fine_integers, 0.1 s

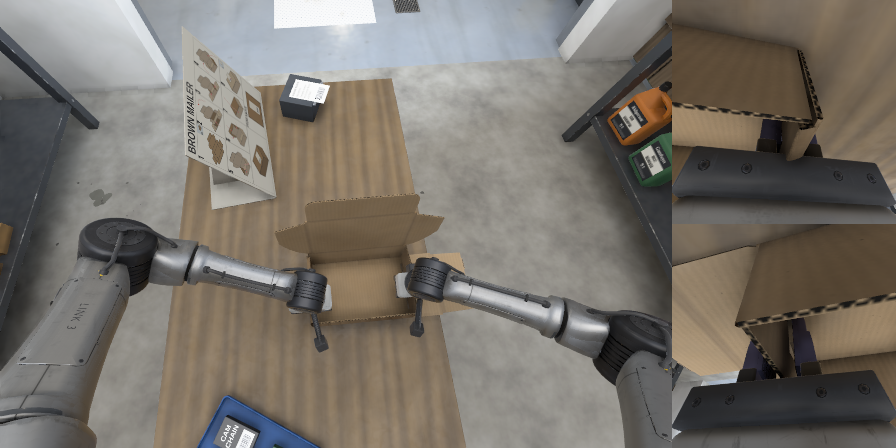R 373 -175 832, 9 1 -100, -12 99 0, 20. L 318 70 829, 0 1 -100, -15 99 1, 9. Base. Head 3 68. Camera 217 4 1619, 38 2 -93, 6 -100 0
37274,-17460,83236,-1869,30416,109,1961,31770,6977,82888,2356,-31319,-187,882,0,0,0,580,11833

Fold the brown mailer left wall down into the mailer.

37281,-17564,83243,-1874,30421,99,1961,31754,7054,81387,2239,-31415,-485,742,13,2,-1,579,11831
